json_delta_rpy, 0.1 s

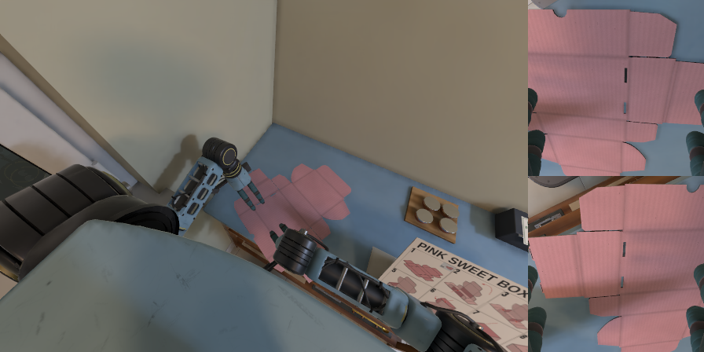R 264 31 158, 25 4 -97, 39 91 14, 112, tips 19 -66 131, 19 66 131, -19 66 131, -19 -66 131. L 362 246 158, 13 -21 -97, 44 89 -14, 112, tips 19 66 131, 19 -66 131, -19 -66 131, -19 66 131. Base. Head 30 58. Camera 111 32 776, 46 27 -85, 50 -87 0

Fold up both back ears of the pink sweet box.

{"right": {"position": {"x": 0.6, "y": 0.8, "z": -0.2}}, "left": {"position": {"x": 0.6, "y": 0.8, "z": -0.5}}}
